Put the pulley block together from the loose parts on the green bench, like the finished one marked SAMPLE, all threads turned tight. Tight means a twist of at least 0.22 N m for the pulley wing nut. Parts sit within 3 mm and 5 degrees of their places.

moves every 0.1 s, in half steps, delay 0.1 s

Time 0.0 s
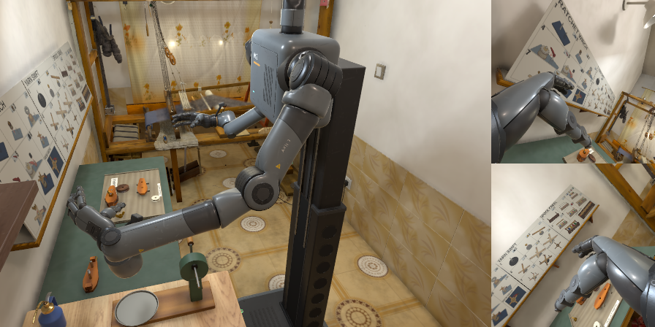C528 R429640608438502421421498562096t517487622i529606624m506607625r482607621e544596596 L400631441483508598590542512096t517513622i529394624m506393625r482393621e507607419

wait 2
R493500500501502498500
R484500499505504496500
R474498500509508494500
R467498500511510490500e497498505
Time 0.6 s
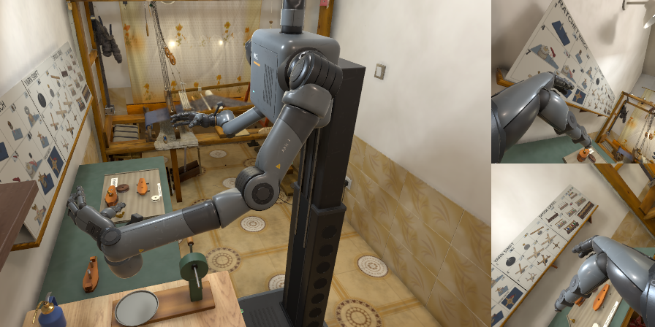C528 R426640608436507423423498564096t517487622i529606623m506607625r482607621e544597596 L400631441483508598590542512096t517513622i529394624m506393625r482393621e507607419

R460496501513512487500e496496507
R455496500517514485500e494498506
R452494501518516483500e492500505
R453492499520516479500e492500505
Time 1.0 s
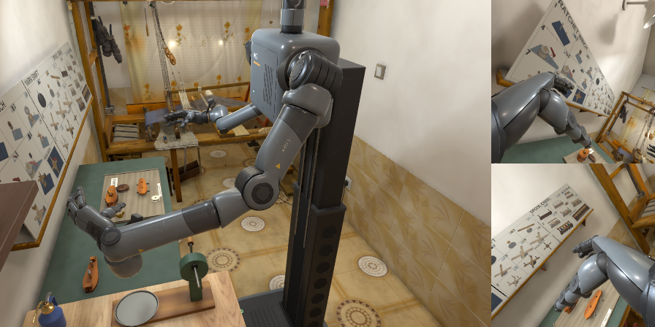C528 R416640609431523432430498571096t517487622i529606623m506607625r482607621e543596598 L400631441483508598590542512096t517513622i529394624m506393625r482393621e507607419

R457490497521516478500e492502505
R461488494522514476500
R469488493522514472500
R478486491522512469500e491498506
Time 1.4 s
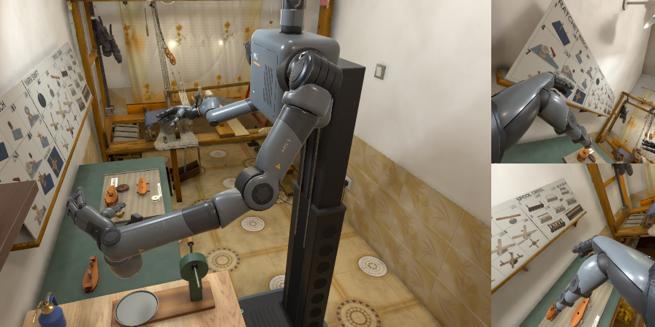C528 R408638608430546445437499578096t517487622i529606623m506607625r482607621e541596599 L399632441483508598590542512096t517513622i529394624m506393625r482393621e507607419

R487484487522510469500e491500506
R497482486522508469500e492500505
R505480484520508468500e492500505
R513480482517506468500e491498506
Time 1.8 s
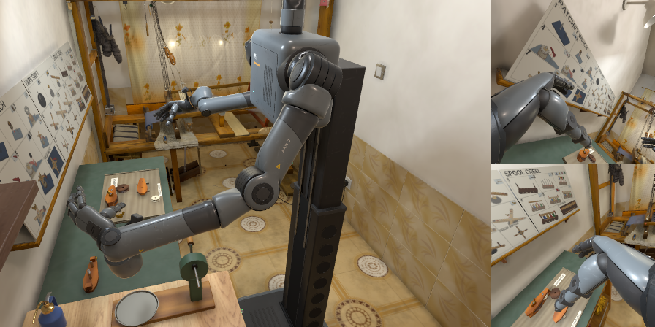C528 R407635606441569458443500582096t517487622i529606623m506607625r482607621e539596600 L399632441483508598590542512096t517513622i529394624m506393625r482393621e507607419

R521480482517504468500e491498506
R524480484516502470500e491498506
R526482485513500475500e491498506
R525484487511500479500e494498506
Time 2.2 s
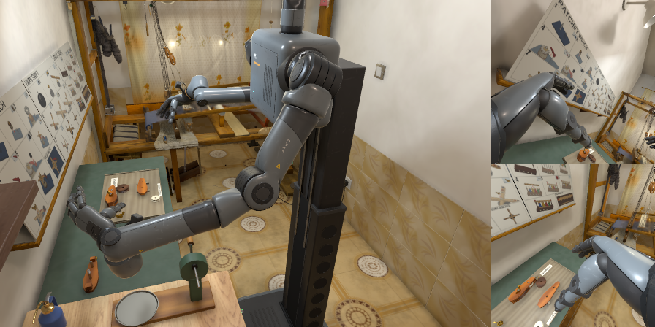C528 R412631602457584468444503583096t517487622i529606623m506607625r482607621e538596601 L399631441483508598590542512096t517513622i529394624m506393625r482393621e507607419

R524486489510500480500e494498506
R518488490507498485500e495498504
R513492494504498490500e496498502
R507496497501500494500e497500501
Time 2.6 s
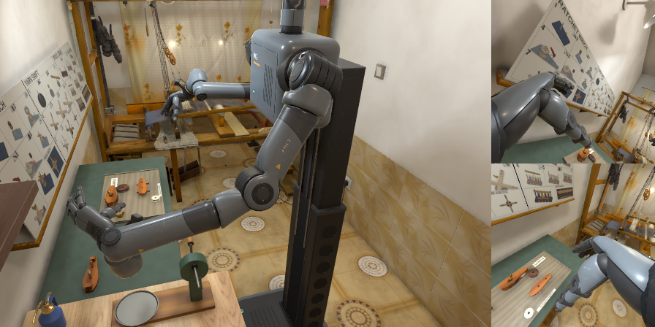C528 R417629600466590473444504583096t517487622i529606623m506607625r482607621e537596601 L400632441483508598590542512096t517513622i529394624m506393625r482393621e507607419

hold
hold
hold
L501500503498502499500
L502502515498506496500
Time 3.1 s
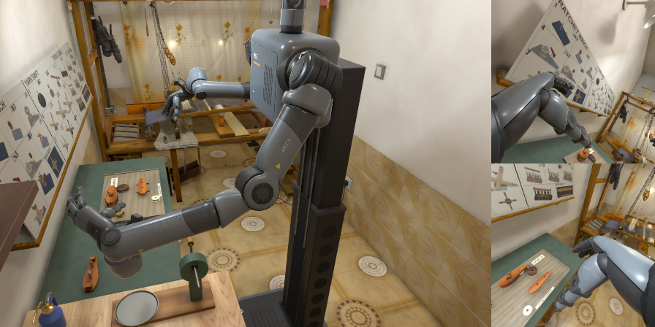C528 R417629600467591473445505583096t517487622i529606623m506607625r482607621e537596601 L399632441484508598590542512096t517513622i529394624m506393625r482393621e507607419

L505504534494514491500
L508508555490522486500e495500508
L512510571483528482500e493502512
L517514586479534477500e490500513
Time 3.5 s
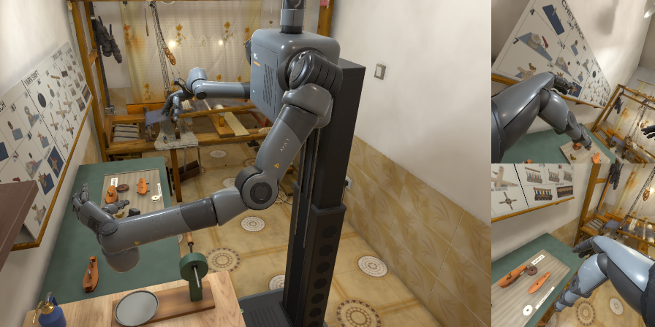C528 R417629600467591473445505583096t517487622i529606623m506607625r482607621e537596601 L401633450497515599594535497096t517513622i529394623m506393625r482393621e506607421

L523518595472538473500e487498513
L529522601464538471500e487498518
L532522600456536468500e487498518
L535520602449532468500e486498519
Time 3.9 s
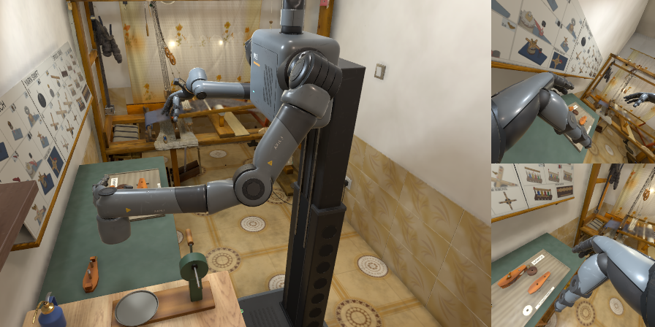C528 R417629600467591473445505583096t517487622i529606623m506607625r482607621e537596601 L408638471529534589593510466096t517513622i529394623m506393625r482393621e502607424

L537516599443526474500e487498520
L535510595440518479500e486496522
L534504592439510485500e485496524
L538498590436502493500
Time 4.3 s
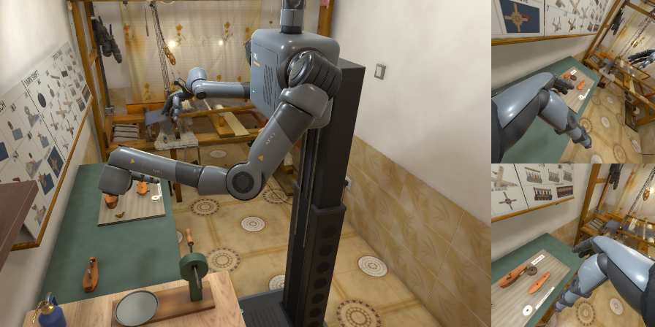C528 R417629600467591473445505583096t517487622i529606623m506607625r482607621e537596601 L417642491552559562585474454096t517513622i529394623m506393625r482393621e499606429

L543496586436492497500
L549494580441484501500
L553494571447476505500
L552488561455470512500e496502526
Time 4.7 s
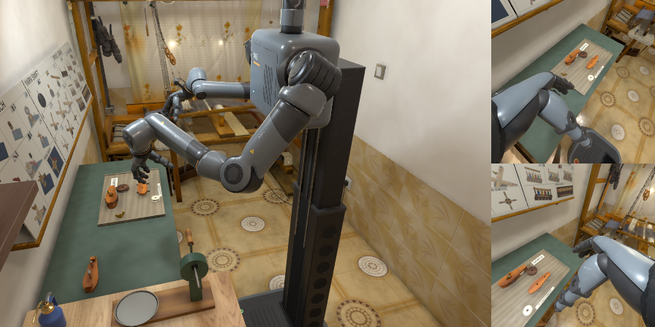C528 R417629600468591473445505583096t517487622i529606623m506607625r482607621e537596601 L427642509550580533587456477096t517513622i529394623m506393625r482393621e498607435

L550482552462466519500e496500521
L547474549471466524500e498500522
L544468546480466528500e498502522
L542462543488468530500e499502521
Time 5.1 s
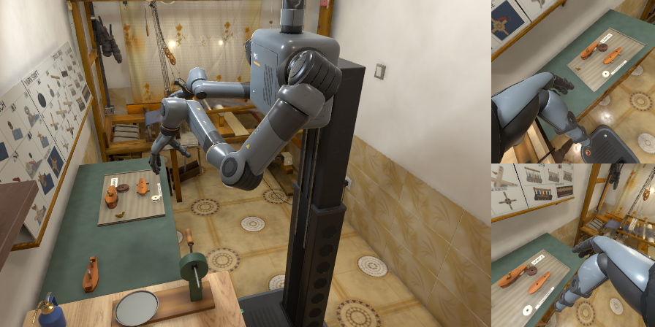C528 R417629600467591473445505583096t517487622i529606623m506607625r482607621e537596601 L437638520530593521594468511096t517513622i529394623m506393625r482393621e497607440

L540462537495472530500e499500516
L536462532501476529500e501500513
L532466525504480524500e501500510
L526472519506486520500e500500507
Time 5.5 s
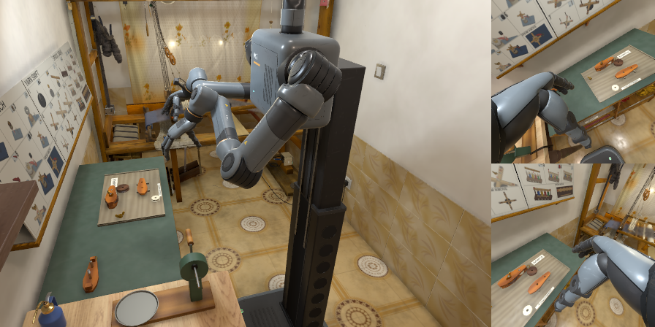C528 R417629600467591473445505583096t517487622i529606623m506607625r482607621e537596601 L444630527503598522594490532096t517513622i529394623m506393625r482393621e497607443

L519480512505490515500e500502504
L512488507503494507500e500502504
L505494503
L499498502500500500500
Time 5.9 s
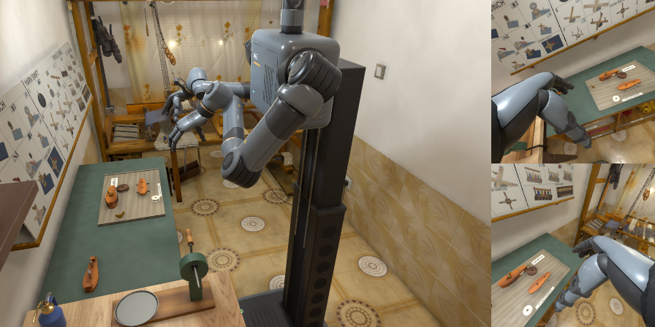C528 R417629600467591473445505583096t517487622i529606623m506607625r482607621e537596601 L448626530493597525592497538096t517513622i529394623m506393625r482393621e497607444

hold
hold
L501500498
B500500497
B500500491
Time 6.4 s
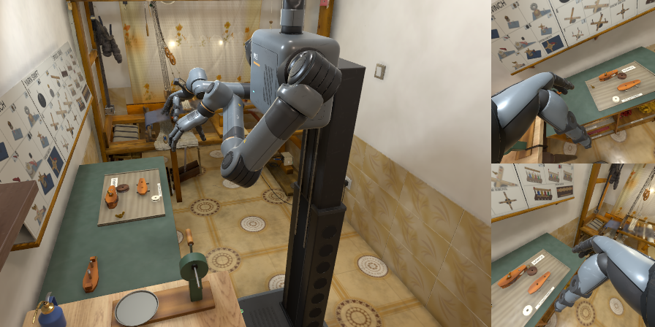C528 R417629600467591473445505583096t517487622i529606623m506607625r482607621e537596601 L448626530493597525592497538096t517513622i529394623m506393625r482393621e497607444

B500500482
B500500474
R502500504 L501500503 B500500467
B500500461
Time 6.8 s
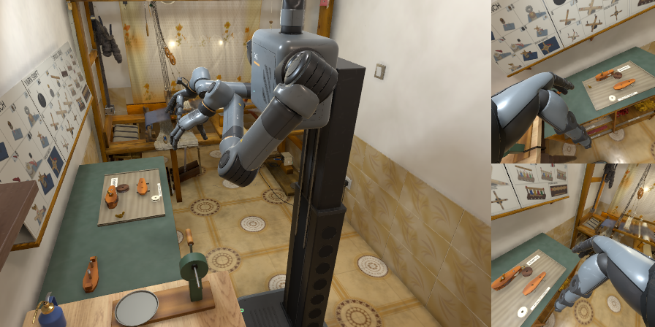C528 R423629607466591475450505586096t517487622i529606623m506607625r482607621e544596602 L449626535494597525594497533096t517513622i529394623m506393625r482393621e493607448

B500500454
L502500501 B500500448
B500500442
B500500437
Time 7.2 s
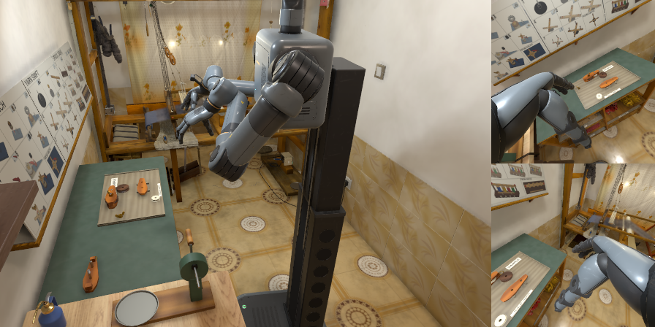C528 R439629624463591480463505593096t517487622i529606623m506607625r482607621e559596600 L455626549498597526598497519096t517513622i529394623m506393625r482393621e485607456

R502500501 B500500432
B500500427
B500500424
B500500421
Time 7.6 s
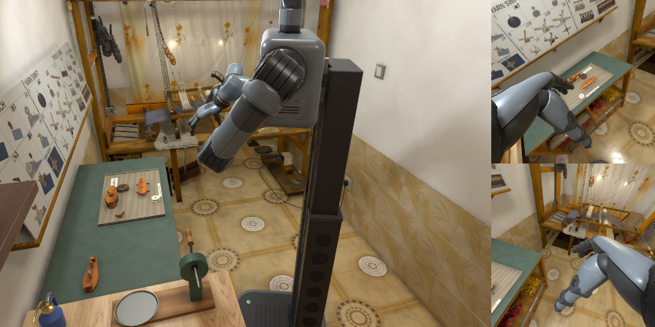C528 R467629643459591488483505598096t517487622i529606623m506607625r482607621e579596594 L466626566503597525600497498096t517513622i529394623m506393625r482393621e476607470

B500500418
R501498498 B500500416
B500500416
B500500416
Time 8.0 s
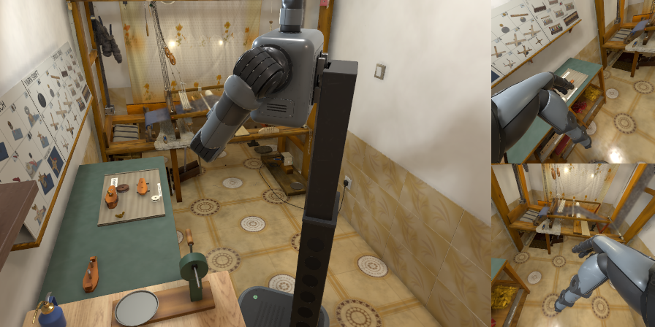C528 R503629657458591498507505600096t517487622i529606623m506607625r482607621e601596582 L484626583509597524596497473096t517513622i529394623m506393625r482393621e470607487

R501500498 B500500416
B500500418
B500500420
B500500422
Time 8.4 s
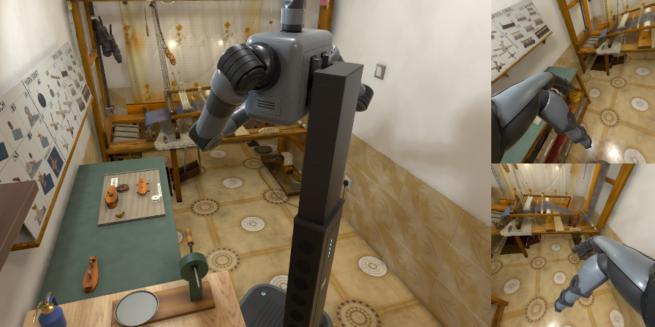C528 R547629662459591510535505594096t517487622i529606623m506607625r482607621e618596566 L508626596516597520585497448096t517513622i529394623m506393625r482393621e468607506

B500500426
B500500431
B500500436
B500500440
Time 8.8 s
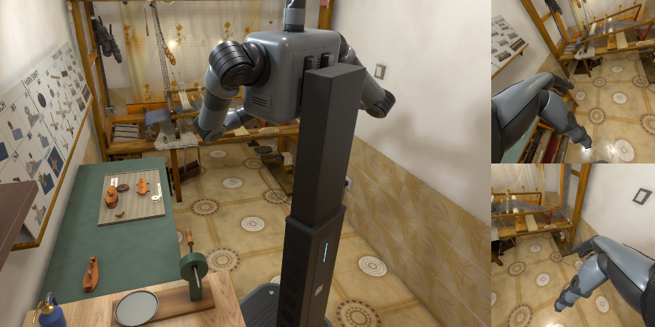C528 R577629658461591518552505585096t517487622i529606623m506607625r482607621e630596548 L526626601519597517574497433096t517513622i529394623m506393625r482393621e470607521

R497500501 B500500446
B500500453
B500500460
B500500466
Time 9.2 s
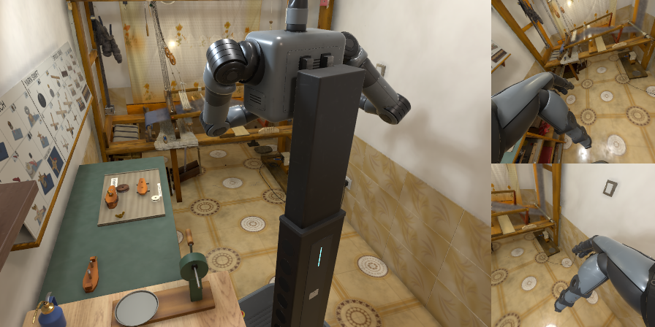C528 R601629651465591524565505576096t517487622i529606623m506607625r482607621e635596535 L542626602521597514562497422096t517513622i529394623m506393625r482393621e473607532

R497498501 B500500474
B500500481
L497500501 B500500489
R497500501 L496500500 B501500495
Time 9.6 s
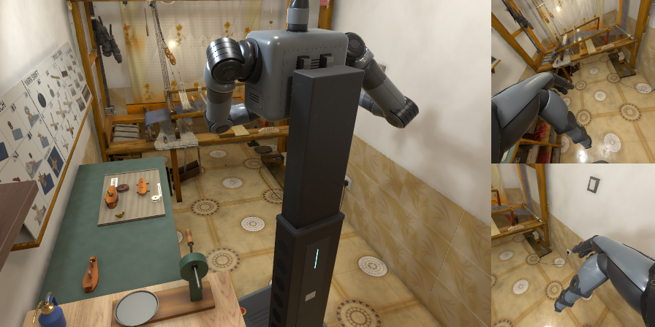C528 R612629646467591526570505571096t517487622i529606623m506607625r482607621e637596529 L549626602522597512556497417096t517513622i529394623m506393625r482393621e475607536

B507500500
B518500501
B531500501
B543500500
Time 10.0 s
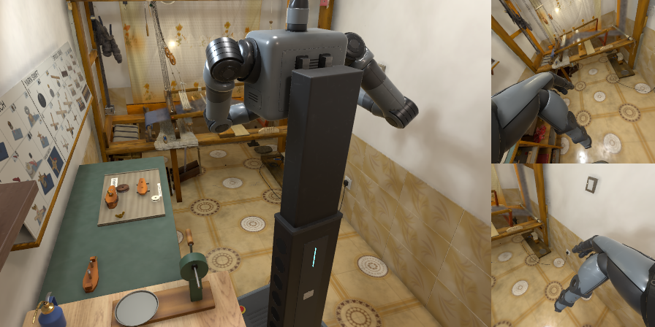C528 R610628649467590527570505571096t517487622i529606623m506607625r482607621e633596536 L547626605522597513556498417096t517513622i529394623m506393625r482393621e472607543

L494504513 B551500500
B557500500
B562500500
B564500500
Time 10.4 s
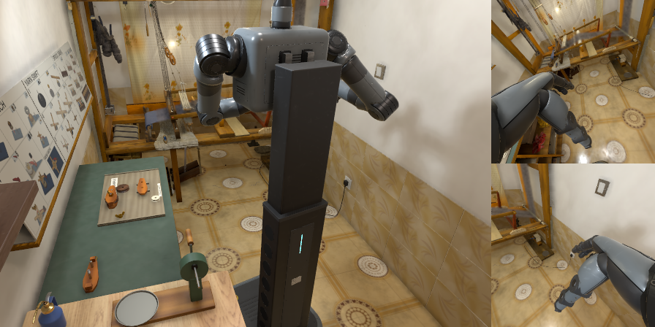C528 R598629671467591526570505571096t517487622i529606623m506607625r482607621e622596557 L536626627523597512556497417096t517513622i529394623m506393625r482393621e460607564

B563500500
B560500500
B553500500
B545500500
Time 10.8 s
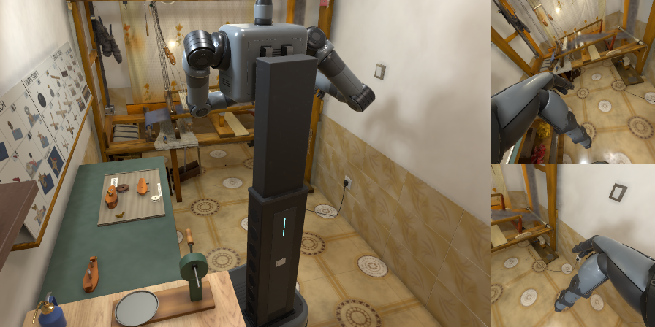C528 R585629695467591526570505571096t517487622i529606623m506607625r482607621e610596580 L523626651523597512556497417096t517513622i529394623m506393625r482393621e448607587

B535500500
B523500500
B510500500
B502500502
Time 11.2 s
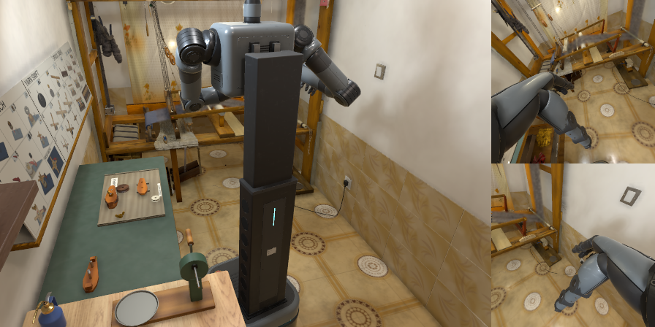C528 R579629707467591526570505571096t517487622i529606623m506607625r482607621e604596590 L516627663523597512556497417096t517513622i529394623m506393625r482393621e443607596

B500500507
B500500514
B501500522
R494502506 L494502506 B502500528
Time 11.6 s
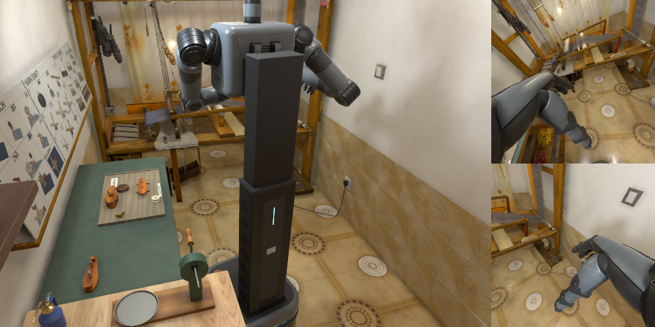C528 R576629708466590526568505573096t517487622i529606623m506607625r482607621e603596593 L514626662522597513558498419096t517513622i529394623m506393625r482393621e441607594

B502500534
B502500539
R499498497 B503500544
B503500549
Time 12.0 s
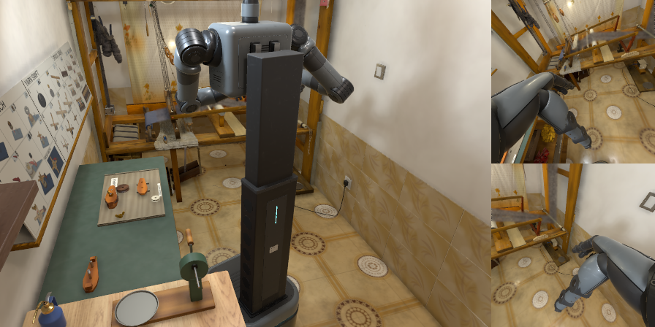C528 R559629716464591522560505580096t517487622i529606623m506607625r482607621e599596605 L502626664521597515567497425096t517513622i529394623m506393625r482393621e438607587

B503500553
R497500501 L497500501 B504500558
B504500564
R497500501501498498500 B504500568
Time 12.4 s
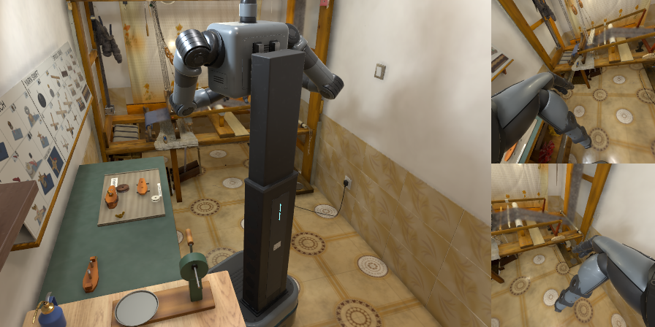C528 R532629723460591515546505589096t517487622i529606623m506607625r482607621e589596621 L485626662518597518578497438096t517513622i529394623m506393625r482393621e434607575

B504500572
R499498497500500500500 B505500574
L498500499 B505500577
B505500580
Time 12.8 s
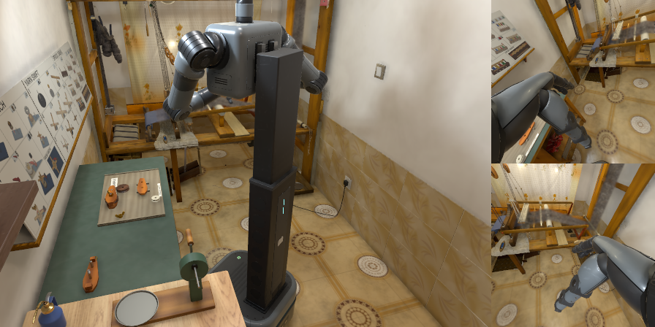C528 R496629725458591506525505597096t517487622i529606623m506607625r482607621e574596639 L463626656514597522590497456096t517513622i529394623m506393625r482393621e432607560

B505501583
B505501584
B505501585
B505501585
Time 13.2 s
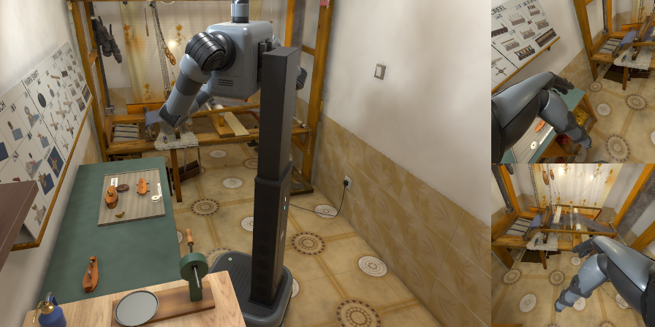C528 R454629719458591496500505600096t517487622i529606623m506607625r482607621e551596654 L440626643508597524598497480096t517513622i529394623m506393625r482393621e434607542

B505501585
B505501586
B505501585
B505501583
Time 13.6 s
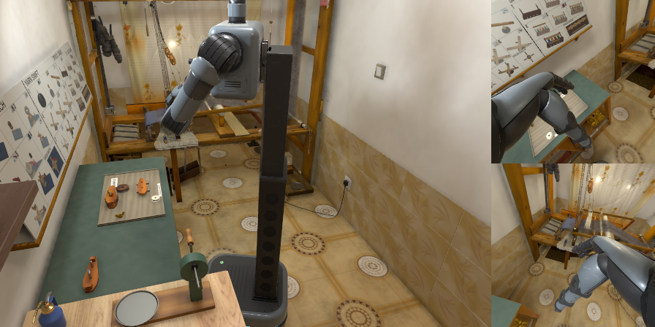C528 R416629701461591485475505597096t517487622i529606623m506607625r482607621e526596664 L421626625501597526600497506096t517513622i529394623m506393625r482393621e441607525

B505501580
B505501577
B505501575
B504501573
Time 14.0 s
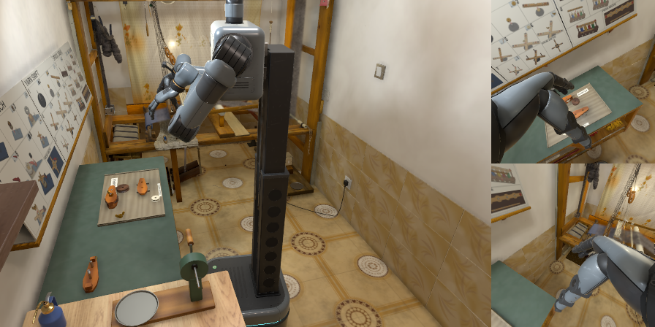C528 R381629672466591475450505586096t517487622i529606623m506607625r482607621e500596666 L407626600494597525595497532096t517513622i529394623m506393625r482393621e451607512

B504501569
B504501565
B504501561
B503501556
